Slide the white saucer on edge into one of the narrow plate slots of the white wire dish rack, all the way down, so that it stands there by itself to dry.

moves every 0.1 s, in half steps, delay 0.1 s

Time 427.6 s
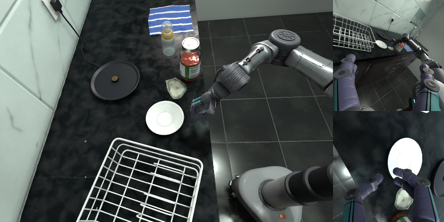C561 R514641327447584493417450523014t500486595i508512596m492512596e580612366 L597585216432518571559458568083t500550596i508451597m492451597e680590186

R477542512527508508500t500498501
R483532511521506505500
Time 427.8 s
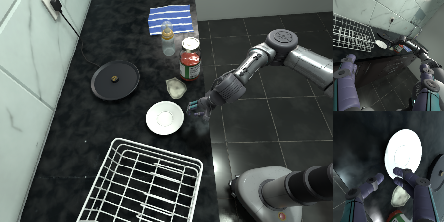C561 R511646329444583505419444520014t500487595i508512596m492512596e578611364 L597585216432518571559458568083t500550596i508451597m492451597e680590186

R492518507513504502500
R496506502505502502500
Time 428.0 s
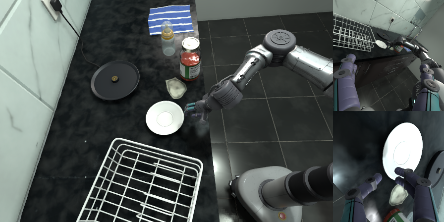C561 R510649330443581511421442517018t500485596i508514597m492514597e576610363 L597585216432518571559458568083t500550596i508451597m492451597e680590186

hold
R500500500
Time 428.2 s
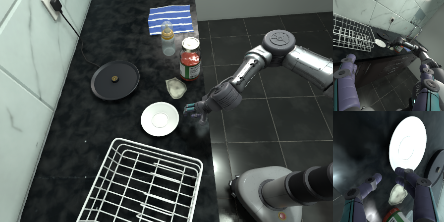C561 R509650330442581513421441517018t500485596i508514597m492514597e575610362 L597585216432518571559458568083t500550596i508451597m492451597e680590186

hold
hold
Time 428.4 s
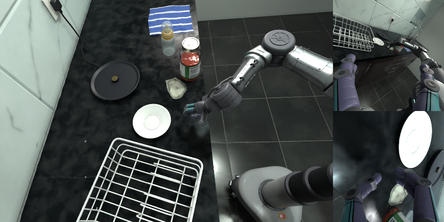C561 R509650330442581513421441517018t500485596i508514597m492514597e575610362 L597585216432518571559458568083t500550596i508451597m492451597e680590186

R493506499
R478518498
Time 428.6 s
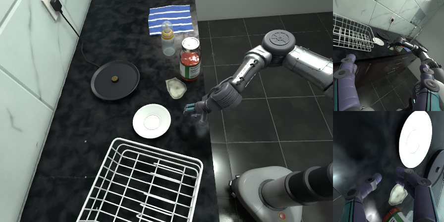C561 R509650330442581513421441517018t500485596i508514597m492514597e575610362 L597585216432518571559458568083t500550596i508451597m492451597e680590186

R466532496
R456544494
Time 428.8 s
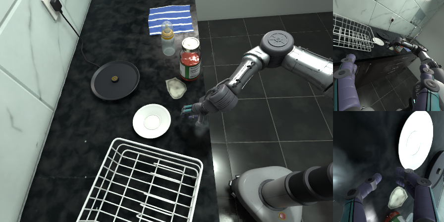C561 R506653330442581513421441517018t500485596i508514597m492514597e573610361 L597585216432518571559458568083t500550596i508451597m492451597e680590186

R452542496
R456534499
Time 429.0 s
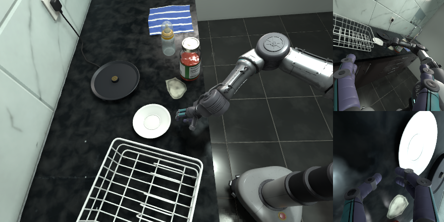C561 R501658329442581513421441517018t500485596i508514597m492514597e569608357 L597585216432518571559458568083t500550596i508451597m492451597e680590186

R463524504
R469516505
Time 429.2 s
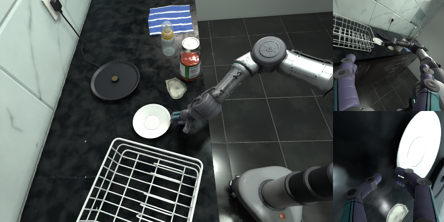C561 R496661329442581513421441517018t500485596i508514597m492514597e566608353 L597585216432518571559458568083t500550596i508451597m492451597e680590186

R475508504
R481504503
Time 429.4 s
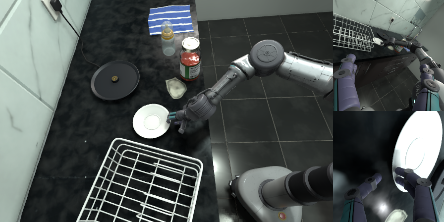C561 R493663330442581513421441517018t500485596i508514597m492514597e563607350 L597585216432518571559458568083t500550596i508451597m492451597e680590186

R488502504
hold
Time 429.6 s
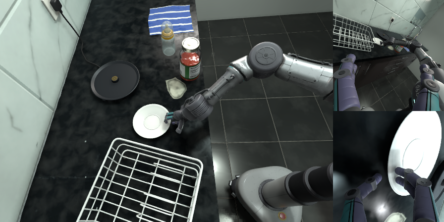C561 R491663330442581513421441517018t500485596i508514597m492514597e562607348 L597585216432518571559458568083t500550596i508451597m492451597e680590186

hold
R498500501t500499501
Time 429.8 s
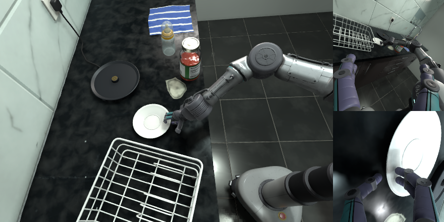C561 R491663330442581512421441517017t500486596i508514597m492514597e562607348 L597585216432518571559458568083t500550596i508451597m492451597e680590186

R493500499t500498501
R486498496
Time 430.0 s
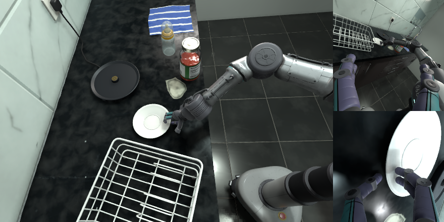C561 R491663330442581513421441517017t500486596i508514597m492514597e562607348 L597585216432518571559458568083t500550596i508451597m492451597e680590186

R482498496
R484500495
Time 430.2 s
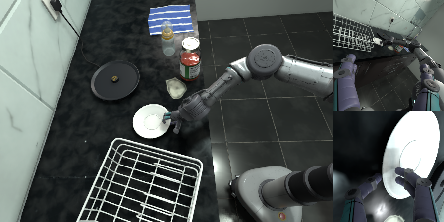C561 R489663330442581513421441517018t500485596i508514597m492514597e561607346 L597585216432518571559458568083t500550596i508451597m492451597e680590186

R491500496
Rt500498500
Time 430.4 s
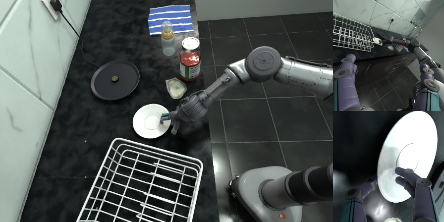C561 R487663329442581513421441517018t500485596i508514597m492514597e560607344 L597585216432518571559458568083t500550596i508451597m492451597e680590186

hold
hold
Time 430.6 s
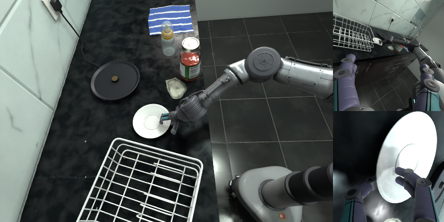C561 R487663329442581513421441517018t500485596i508514597m492514597e559607344 L597585216432518571559458568083t500550596i508451597m492451597e680590186

R498500501t500503500i500497500m500497500
Rt500504500i500495500m500495500
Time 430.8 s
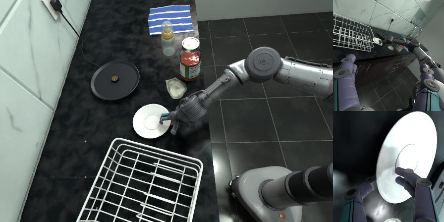C561 R487663329442581513421441517018t500485596i508514597m492514597e559607344 L597585216432518571559458568083t500550596i508451597m492451597e680590186

R498500501t500505500i500495500m500495500
Rt500505500i500495500m500495500
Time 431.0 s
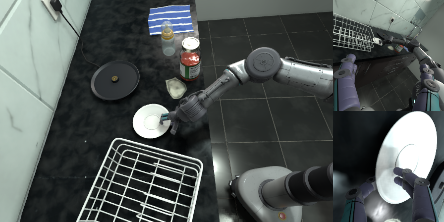C561 R487663329442581513421441517013t500487596i508511597m492511597e559607344 L597585216432518571559458568083t500550596i508451597m492451597e680590186

Rt500505500i500495500m500495500
Rt500505500i500495500m500495500
